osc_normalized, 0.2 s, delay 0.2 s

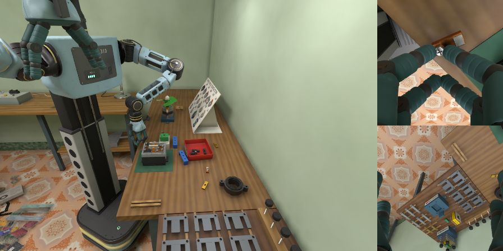R 400 -299 507, 0 0 -100, 18 98 0, 112, tips 19 -66 131, 19 66 131, -19 66 132, -19 -66 131. L 237 60 44, 0 0 -100, 98 -20 0, 6, tips 18 10 131, 19 -11 131, -19 -5 131, -19 7 131. Base. Camera 806 -546 582, -36 80 -48, 90 43 3

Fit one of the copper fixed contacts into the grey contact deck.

[0.000, 0.000, 0.000, 0.000, 0.000, 0.000, -1.00, 0.000, 0.000, 0.000, 0.000, 0.000, 0.000, 0.000, 0.000, 0.000, 0.000, 0.000, 0.000, 0.000, 0.000, 0.000, 0.000, 0.000, 0.000, 1.00, 0.000, 0.000, 0.000, 0.000, 0.000, 0.000, 0.000, 0.000, 0.000, 0.000, 0.000, 0.000, 0.000, 0.000, 0.000]
